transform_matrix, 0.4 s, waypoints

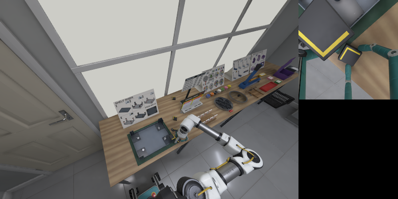R 341 -430 13, 0 0 -100, 30 -95 0, 50, tips 0 -31 199, 28 16 199, -27 15 200. Base. Camera 162 -46 965, 59 -29 -75, -44 -90 0
matrix: 0.954 0.299 0.000 0.341 0.299 -0.954 0.000 -0.430 0.000 0.000 -1.000 0.013; gripper: 0.050; thumb: 0.000 -0.031 0.199; index: 0.028 0.016 0.199; middle: -0.027 0.015 0.200
base: 0.000 0.000 0.000

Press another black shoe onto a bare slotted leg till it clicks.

matrix: 0.954 0.299 0.000 0.341 0.299 -0.954 0.001 -0.430 0.000 -0.001 -1.000 0.013; gripper: 0.044; thumb: 0.000 -0.022 0.199; index: 0.027 0.016 0.200; middle: -0.025 0.015 0.200
